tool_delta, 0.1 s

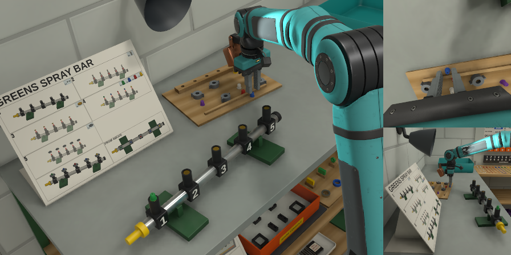R 120 737 1136, 1 100 0, -82 0 -58, 22. Base. Camera 782, -6 61 79, 99 10 0

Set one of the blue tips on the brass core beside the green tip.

R499500511 B500500500
